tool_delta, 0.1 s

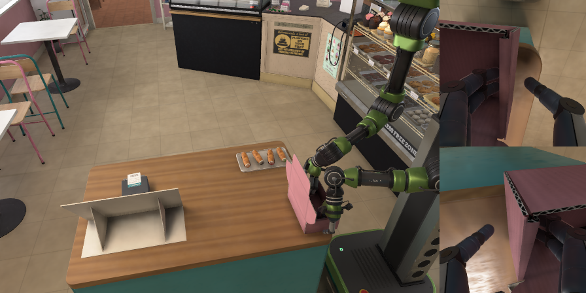R 339 1090 1054, -30 92 -25, 22 -18 -96, 53, tips 0 -35 145, 12 35 147, -12 35 146. L 371 1082 840, -12 99 12, 14 14 -98, 33, tips 0 25 145, 12 -25 146, -12 -24 146. Base. Camera 1123, -3 62 79, 100 4 0

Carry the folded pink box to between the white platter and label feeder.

R500500499499500501491t500504500i500496500m500496500 L501498504500500500491t500495500i500503500m500504500 B500500500
